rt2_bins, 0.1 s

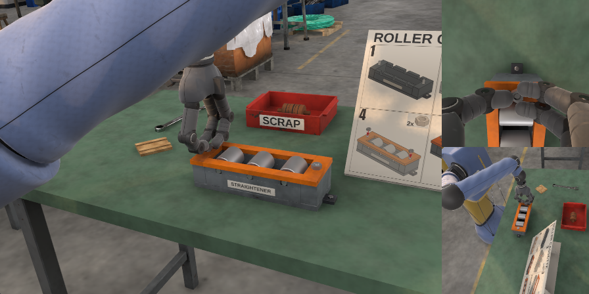R 617 -96 924, 0 0 -100, 98 22 0, 3, tips 0 -14 158, 15 12 160, -15 11 160. Base. Camera 63 -713 1306, 63 65 -42, 69 -72 -8

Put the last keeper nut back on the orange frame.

0 128 128 127 128 128 132 252 128 126 128 128 129 129 128 129 129 128 128 128
